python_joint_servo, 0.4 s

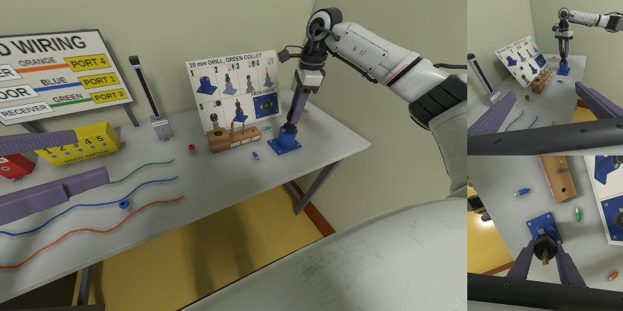R joints 87 56 -71 77 -96 106 -42, 517 -413 145, 0 0 -100, 87 -48 0, 43. L joints 22 43 14 139 -85 79 -5, 386 135 290, 45 -82 -36, -87 -49 2, 128. Torso joints 354. Camera 143 -29 471, 62 -25 -74, -37 -93 0
right.servo_j([1.518, 0.985, -1.239, 1.339, -1.671, 1.843, -0.731])
right.gripper.move(0.043)
left.servo_j([0.380, 0.758, 0.238, 2.427, -1.476, 1.380, -0.087])
left.gripper.move(0.128)
torso.move(0.354)

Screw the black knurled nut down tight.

right.servo_j([1.497, 0.977, -1.205, 1.328, -1.683, 1.853, 0.149])
right.gripper.move(0.033)
left.servo_j([0.381, 0.757, 0.237, 2.426, -1.476, 1.380, -0.088])
